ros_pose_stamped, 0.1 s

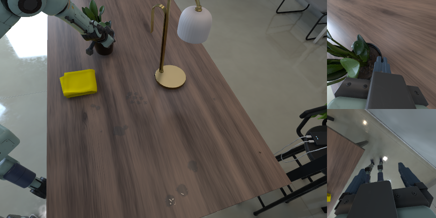R 393 -173 257, 0 0 -100, 0 -100 0, 94. L 49 769 112, -21 70 -68, 88 -16 -44, 4. Camera 613 126 734, -19 54 -82, 89 46 9
right_pose: {position: {x: 0.3930, y: -0.1728, z: 0.2568}, orientation: {x: -1.000, y: 0.000, z: 0.000, w: 0.000}}
right_gripper: {position: 0.0940}
left_pose: {position: {x: 0.0491, y: 0.7693, z: 0.1125}, orientation: {x: -0.752, y: -0.524, z: -0.126, w: 0.379}}
left_gripper: {position: 0.0042}

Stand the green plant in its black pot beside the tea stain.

right_pose: {position: {x: 0.3932, y: -0.1732, z: 0.2567}, orientation: {x: -1.000, y: 0.000, z: 0.000, w: 0.000}}
left_pose: {position: {x: 0.0499, y: 0.7687, z: 0.1095}, orientation: {x: -0.754, y: -0.524, z: -0.122, w: 0.377}}
left_gripper: {position: 0.0322}
